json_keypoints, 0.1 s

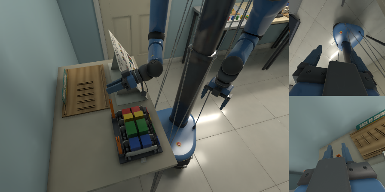R 490 -149 234, 81 -50 -32, -59 -73 -34, 31. L 151 222 153, 0 0 -100, 0 -100 0, 94. Base. Camera 766 290 762, -50 -42 -76, -67 74 3
{"right": {"points": [393.4, -89.4, 272.8, 505.2, -130.1, 242.9, 475.1, -167.6, 225.3]}, "left": {"points": [150.9, 221.6, 273.2, 151.0, 165.0, 153.1, 151.1, 278.6, 153.3]}, "base": [0.0, 0.0, 0.000]}

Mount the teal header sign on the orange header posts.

{"right": {"points": [418.6, -130.8, 315.3, 524.8, -171.2, 269.1, 490.7, -200.4, 244.5]}, "left": {"points": [151.1, 221.6, 273.2, 151.1, 165.1, 153.1, 151.3, 278.6, 153.3]}, "base": [-0.1, -0.1, 0.000]}
